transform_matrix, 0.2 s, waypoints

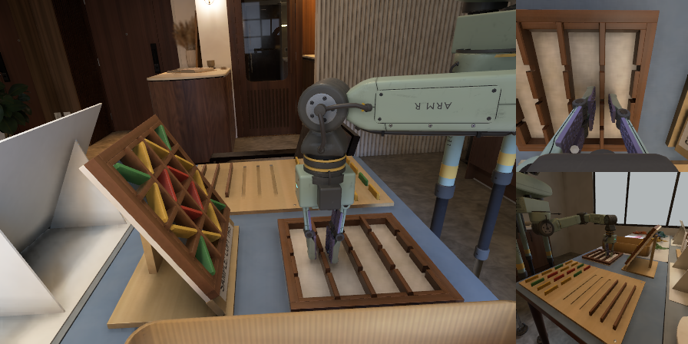R 682 104 27, 0 0 -100, 95 -31 0, 21. Base. Camera 915 489 354, -28 -88 -38, -94 33 -5
matrix: 0.310 0.951 -0.001 0.682 0.951 -0.310 -0.001 0.104 -0.002 -0.001 -1.000 0.027; gripper: 0.021
base: 0.000 0.000 0.000

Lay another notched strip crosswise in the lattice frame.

matrix: 0.310 0.951 -0.002 0.682 0.951 -0.310 -0.001 0.104 -0.002 -0.001 -1.000 0.032
